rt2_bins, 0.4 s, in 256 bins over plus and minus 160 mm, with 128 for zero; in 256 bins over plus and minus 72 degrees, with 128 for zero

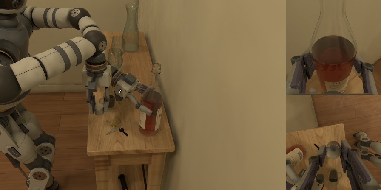R 361 -305 171, 3 -2 -100, -98 17 -3, 31. L 552 -259 134, 77 -54 -34, -57 -82 1, 74. Camera 379 -1049 780, 13 79 -60, 99 -12 6

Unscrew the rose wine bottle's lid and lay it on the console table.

0 135 122 63 130 131 102 221 128 128 128 128 128 128 132
